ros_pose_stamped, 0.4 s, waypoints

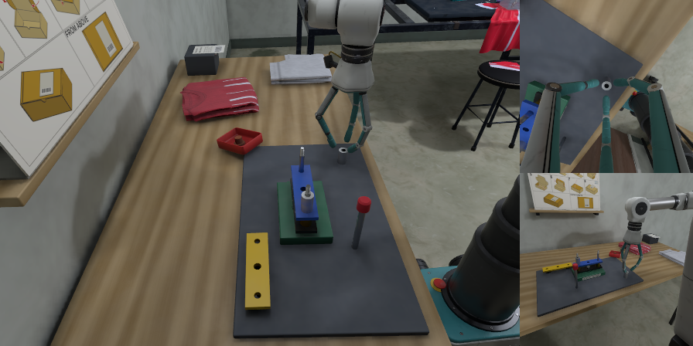R 392 -178 68, 0 0 -100, -100 9 0, 34, tips 0 -23 199, 20 11 200, -20 11 200. Camera 625 473 542, -4 -77 -64, -100 8 -4
pose: {position: {x: 0.3920, y: -0.1777, z: 0.0684}, orientation: {x: -0.676, y: 0.737, z: 0.001, w: 0.000}}
gripper: {position: 0.0337}
thumb: {thumb_x: 0.0000, thumb_y: -0.0233, thumb_z: 0.1994}
index: {index_x: 0.0200, index_y: 0.0112, index_z: 0.1997}
middle: {middle_x: -0.0204, middle_y: 0.0115, middle_z: 0.1996}

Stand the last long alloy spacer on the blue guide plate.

pose: {position: {x: 0.3907, y: -0.1756, z: 0.0295}, orientation: {x: -0.676, y: 0.737, z: 0.001, w: 0.000}}
gripper: {position: 0.0263}
thumb: {thumb_x: 0.0000, thumb_y: -0.0183, thumb_z: 0.1993}
index: {index_x: 0.0160, index_y: 0.0097, index_z: 0.1997}
middle: {middle_x: -0.0149, middle_y: 0.0090, middle_z: 0.1996}
